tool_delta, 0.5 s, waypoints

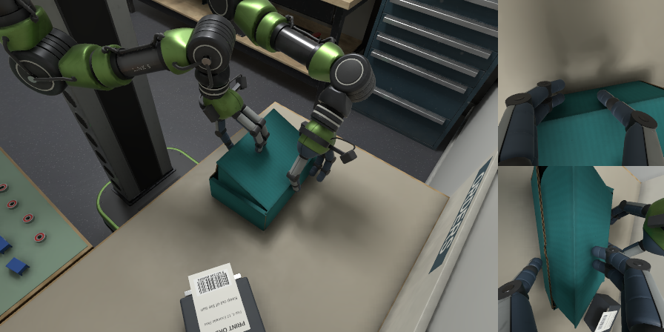R 15 516 472, 54 80 -25, 70 -59 -40, 75, tips 0 -68 145, 12 24 146, -12 24 147. L 142 570 417, -3 99 -16, -77 -12 -63, 48, tips 0 33 145, 12 -32 147, -12 -32 147. Base. Camera 1447, 1 78 62, 100 -2 0

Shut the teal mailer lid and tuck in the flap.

R499480524500500500499t500501500i500500500m500499500 L500500500501500500501t500500500i500500500m500500500 B500500500
